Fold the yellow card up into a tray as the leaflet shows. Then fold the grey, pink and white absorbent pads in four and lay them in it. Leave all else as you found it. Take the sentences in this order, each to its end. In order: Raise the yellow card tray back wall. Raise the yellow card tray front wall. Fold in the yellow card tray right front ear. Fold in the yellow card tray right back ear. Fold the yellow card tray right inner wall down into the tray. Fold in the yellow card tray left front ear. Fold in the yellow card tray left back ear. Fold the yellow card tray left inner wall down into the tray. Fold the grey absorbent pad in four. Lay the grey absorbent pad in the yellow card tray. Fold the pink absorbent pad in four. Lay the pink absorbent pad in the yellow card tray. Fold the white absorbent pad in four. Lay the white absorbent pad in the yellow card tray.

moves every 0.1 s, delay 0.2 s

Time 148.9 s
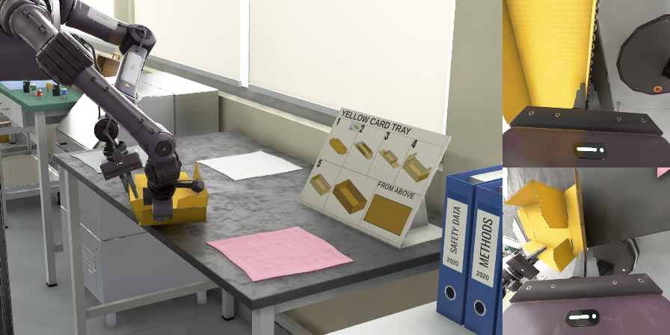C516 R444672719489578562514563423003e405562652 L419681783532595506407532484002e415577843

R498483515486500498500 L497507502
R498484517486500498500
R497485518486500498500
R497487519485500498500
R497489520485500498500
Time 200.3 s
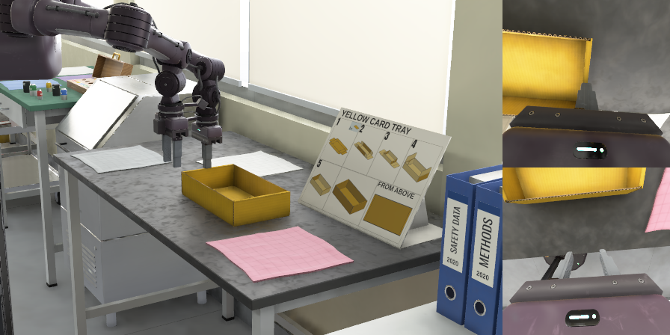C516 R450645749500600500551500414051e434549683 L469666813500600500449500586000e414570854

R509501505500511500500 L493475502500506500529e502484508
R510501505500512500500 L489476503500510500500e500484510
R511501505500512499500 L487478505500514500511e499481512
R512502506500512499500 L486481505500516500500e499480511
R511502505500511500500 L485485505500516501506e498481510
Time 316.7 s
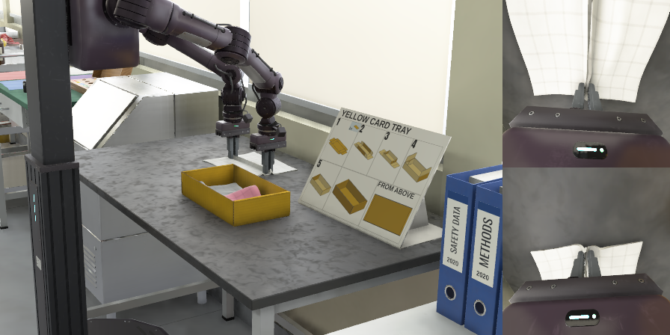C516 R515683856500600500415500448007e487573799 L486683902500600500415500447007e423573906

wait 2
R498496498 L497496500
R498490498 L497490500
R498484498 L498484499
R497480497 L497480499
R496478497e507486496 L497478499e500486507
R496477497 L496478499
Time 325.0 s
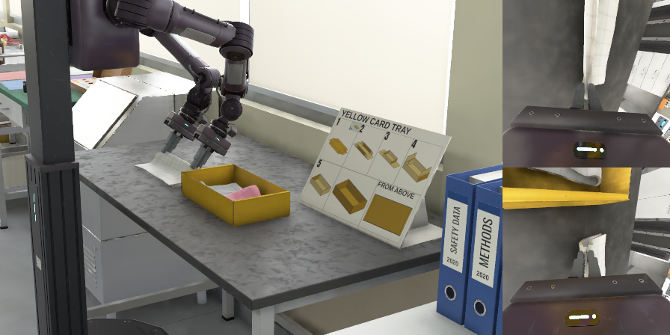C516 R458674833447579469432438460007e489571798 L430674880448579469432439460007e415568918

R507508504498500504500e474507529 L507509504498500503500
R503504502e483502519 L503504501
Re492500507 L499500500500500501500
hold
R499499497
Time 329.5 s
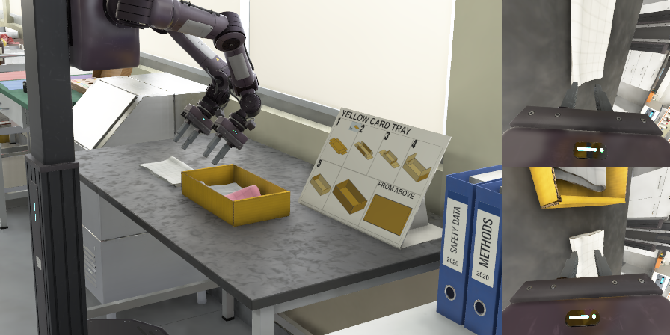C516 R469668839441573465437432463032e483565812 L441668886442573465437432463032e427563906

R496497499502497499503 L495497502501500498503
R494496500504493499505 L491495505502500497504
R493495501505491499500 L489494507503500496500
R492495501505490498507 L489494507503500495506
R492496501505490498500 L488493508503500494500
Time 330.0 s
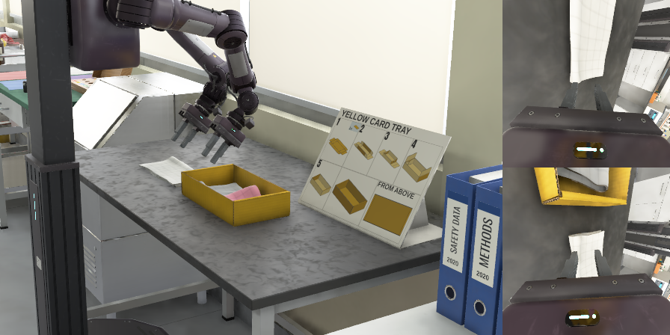C516 R467667839444575464439434456032e484563811 L439667887444576466435435461032e424561911

R491497501506489498504 L487493509503500494503
R490497502507488498500 L487493510504500494500
R491497502507487498503 L486492511504500493500
R491498503507486499500 L486491511504500493500
R490497504508486498504 L485491511504500493505
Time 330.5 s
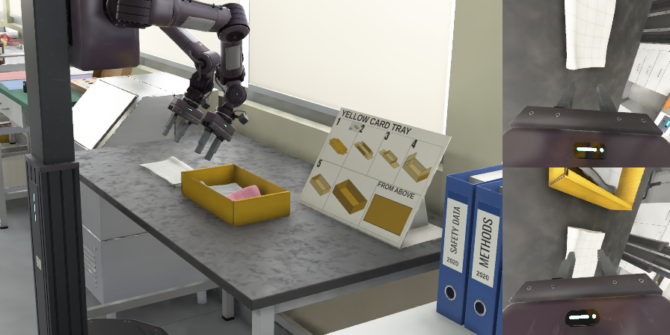C516 R463665841455581462449442436046e486559810 L432663893453584472428445457041e413555924

R489498503508486498500 L485491512505500493500
R489499503508485498504 L485491511505500493503
R490500504509484498500 L485491511504500493500
R489500504509485498503 L485491512504500492503
R489500504509485498500 L485491512505500492500
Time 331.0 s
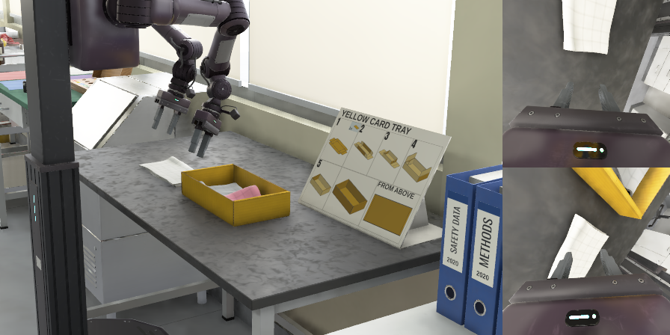C516 R457665844469588464469455416054e486554812 L424659900466592479421460453049e397548934

R489500504508484497504 L486490511505500493503e468497508
R489501504508484497500 L486491510504500494500e467501506
R489502505509485498504 L486492510504500494500e466500503
R489503505509485498500 L487492510504500493500
R490502504508485498503 L489492509504500494504
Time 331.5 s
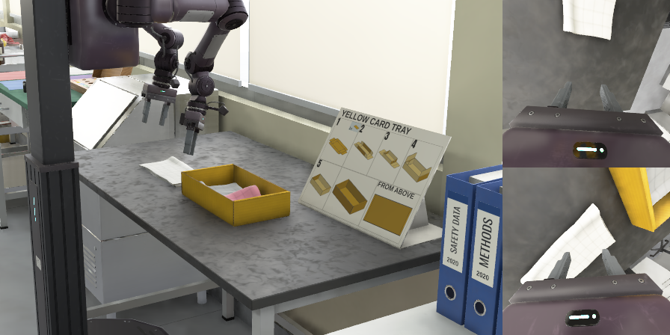C516 R451665847483594472495470405065e485550814 L416654907479597487417475450055e377545939

R490502504508485498500e494494509 L489493508503500495500
R489503505508486498503e494496508 L490493507503500495500
R490504505508486498500e498504502 L491494506503500496500
R490504504508487498503e501509498 L492495505502500497500
R491504503507488499500e502511496 L496496503501500498500
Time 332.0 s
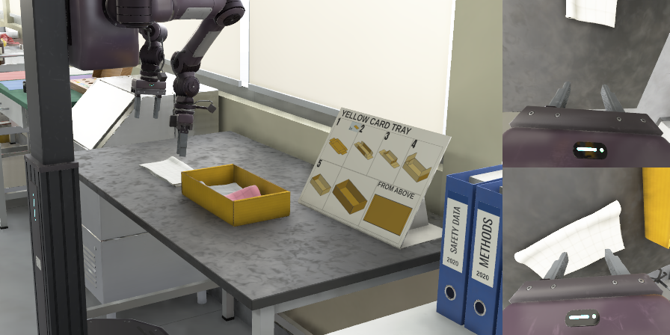C516 R446667850493598483522485403071e482548817 L410650912490599494415488449059e359544939

R492504504506488499500e501512497 Le496503499
R492504503506489498500e501512497
R492504503506490498504e501514496 L499500499501500500500
R493504503505492499500
R494506502504493499500 L499499498
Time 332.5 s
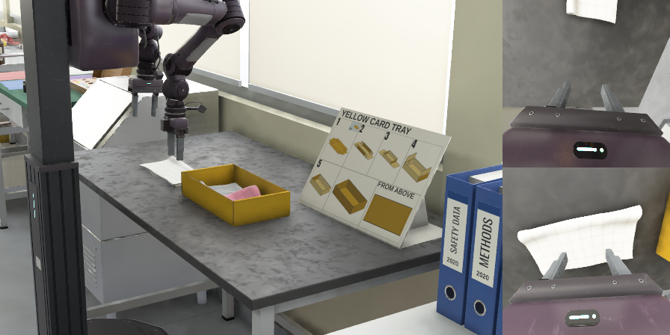C516 R441670853499600495543496410078e483554816 L409649914492600495414491449059e353545938

R496511501
R499516499501499500500
R500517499e498517497
R500517498e499520494
R500513498e498516496
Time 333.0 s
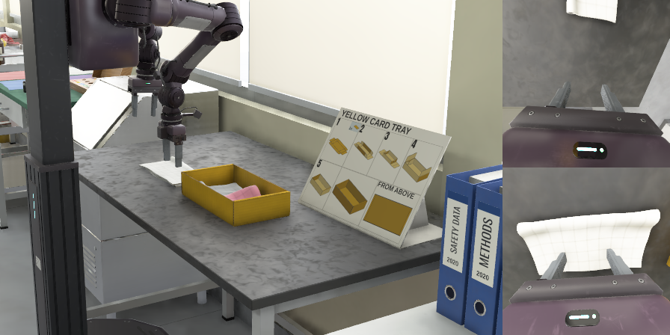C516 R439676854500600500551500414078e482559816 L409649914493600496414491449059e353545938

R500509499
R500506499
R499504499
R499502499
hold
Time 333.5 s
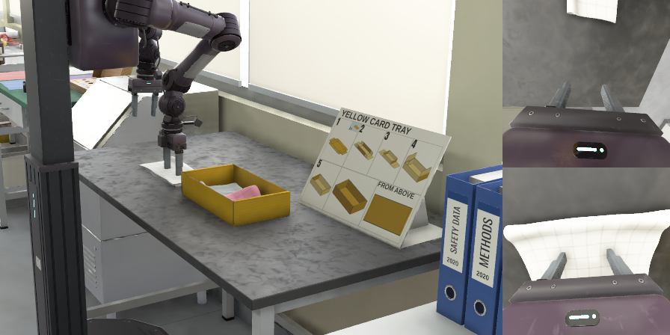C516 R439682854500600500551500414078e481566814 L409649914493600496414491449059e353545938

hold
hold
hold
L501499499
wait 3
R499501498500500500490
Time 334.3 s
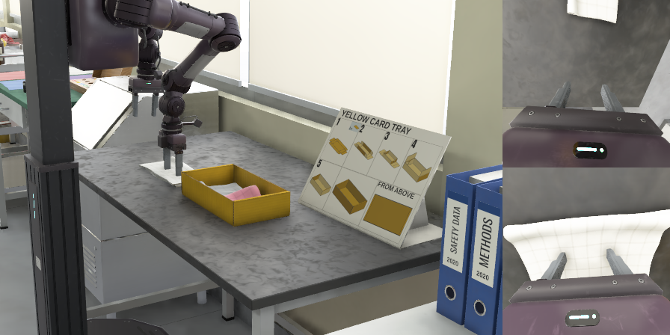C516 R439682854500600500551500414078e481566814 L409649914493600496414491449059e354545938

R500501498500500500490
R500501499500500500490
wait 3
R499500498500500500492
hold
hold
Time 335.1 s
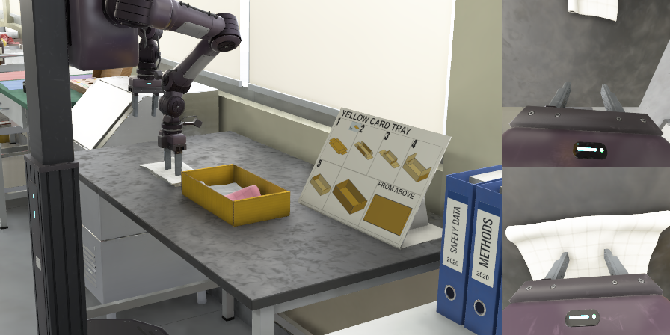C516 R439682854500600500551500414062e481566814 L409649914493600496414491449059e354545938

hold
R500501498500500500490
R500501499500500500490
hold
hold
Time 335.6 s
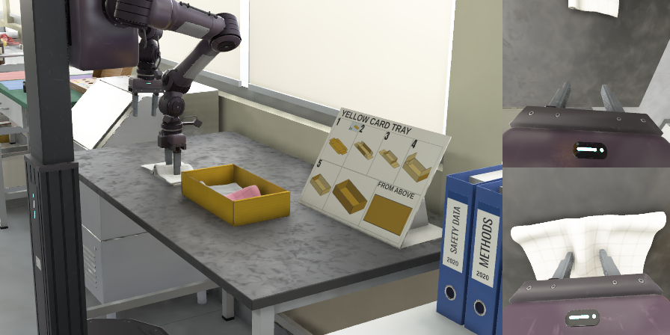C516 R439682854500600500551500414050e481566814 L409649914493600496414491449059e354545938

R500501498500500500492
hold
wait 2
R500501498500500500490
R500501499500500500490
hold
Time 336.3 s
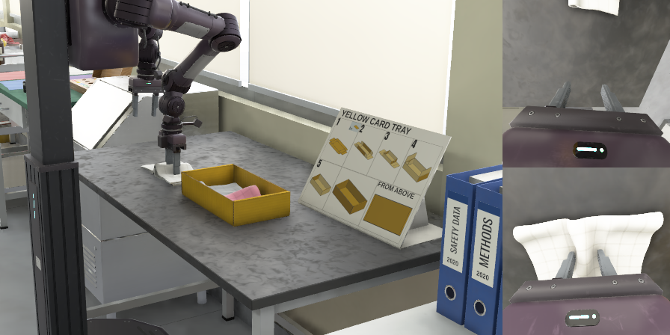C516 R439682854500600500551500414043e481566814 L409649914493600496414491449059e354545938

hold
R499501498500500500492
hold
hold
R500501498500500500490
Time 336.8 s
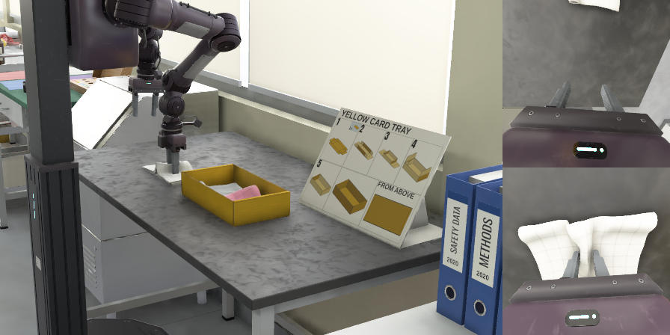C516 R439682854500600500551500414026e481566814 L409649914493600496414491449059e354545938

R500501498500500500490
R500501498500500500491
hold
hold
hold
hold
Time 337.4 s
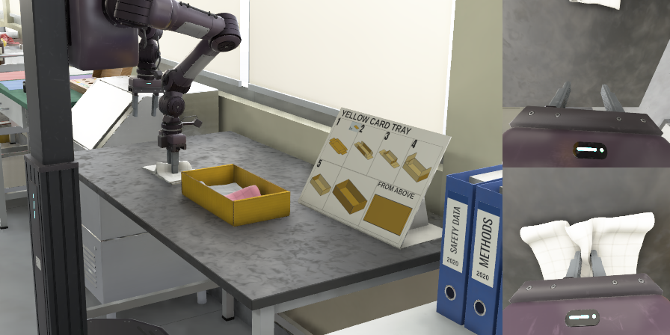C516 R439682854500600500551500414018e481566814 L409649914493600496414491449059e354545938

R499502499
R499502499500500500494
hold
R499502498500499500494
R499502498500499500494
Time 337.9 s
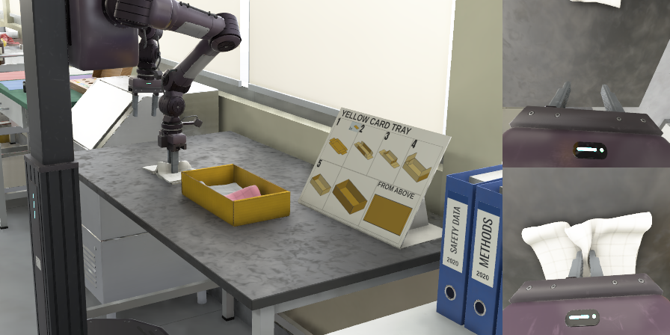C516 R439682854500600500550500414012e481566814 L409649914493600496414491449059e354545938

R499502498500500500495
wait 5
R499497498
R499492498
R499487499
R500482499
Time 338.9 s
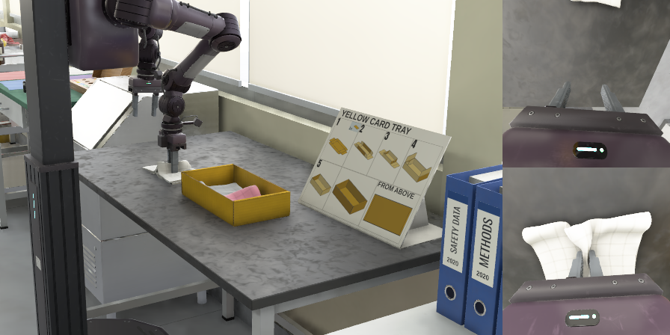C516 R439682854500600500551500414011e481566814 L409649914493600496414491449059e354545938

R500480499
R500479498
R500477499
R500476498
R501474497
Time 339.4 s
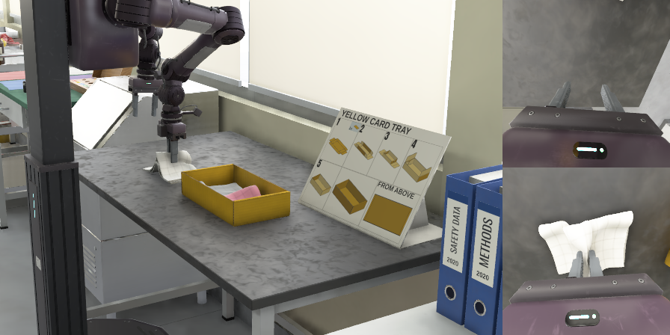C516 R439672854500600500550500414011e484560813 L409649914493600496414491449059e354545938

R502473496
R502472495e506479496
R502473495
R503476495
R504478494
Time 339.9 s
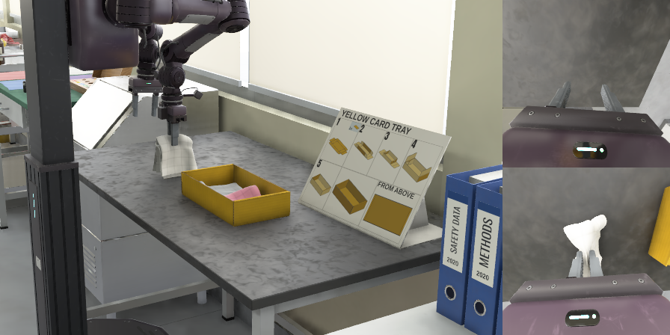C516 R440658853500600500550500414011e487551810 L409649914493600496414491449059e354545938

R506481491
R509484487
R513485482
R517485478
R519487475
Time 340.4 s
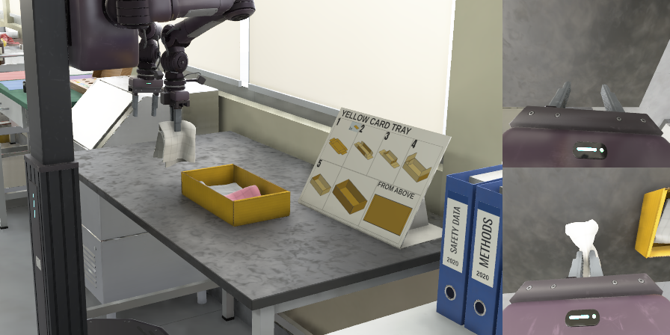C516 R443646849500600500551500414011e491543805 L409649914493600496414491449059e353545938

R521488473
R521489474
R519491476
R516494479e505491473
R512495483e503492479
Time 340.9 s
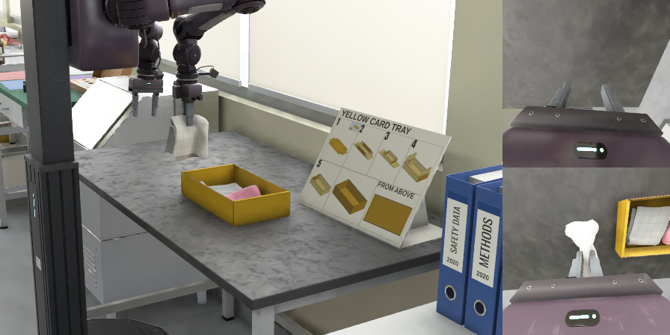C516 R454639836500600500551500414011e498537787 L409649914493600496414491449059e353545938

R506497490
hold
hold
hold
hold
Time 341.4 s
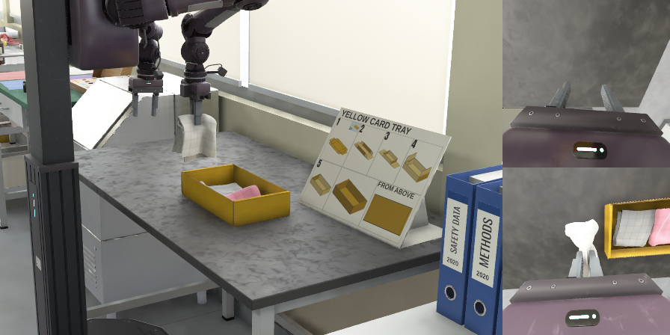C516 R460637829500600500551500414011e499534777 L409649914493600496414491449059e353544938

R500500499
R501500499
hold
hold
hold
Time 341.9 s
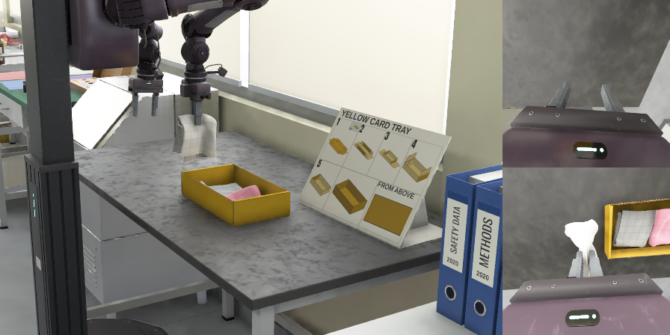C516 R460637830500600500551500414011e499534778 L409649914493600496414491449059e354544938

hold
R503502493504499502500
R507506488508499505500
R509508484511500507500
R510510482512500507500
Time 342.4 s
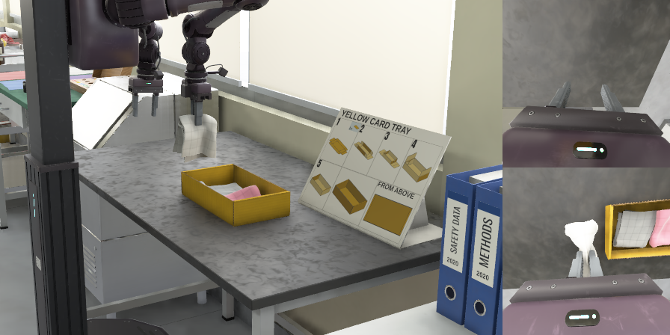C516 R461637829499600502551502414011e500534774 L409649914493600495414491449059e354544938

R509512484513500507500
R507513486513500507500
R507514486512500507500e479521444
R508515485512500507500e475522449
R509516483512500506500e474517458
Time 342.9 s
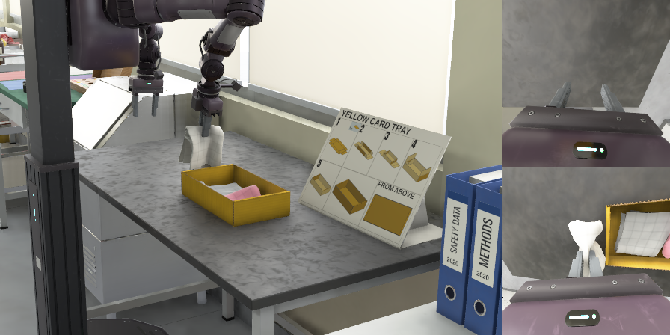C516 R466644820486596523549527417011e496542742 L409649913493600496414491449059e353544938

R510516481511500505500
R510515480509500505500
R510515481508500505500
R510516482508500505500e488508488 L499500500
R509516482508500504500
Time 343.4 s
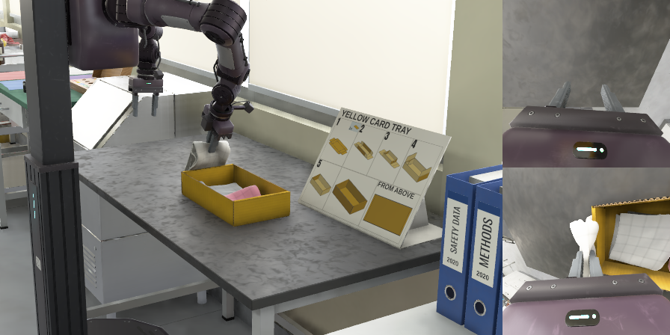C516 R472653811475588542545548425011e483549720 L409649913493600496414491449059e354544938

R509515482507500503500
R509515482506500503500
R509515483504500503500
R509513484504500502500
R507512486503500502500
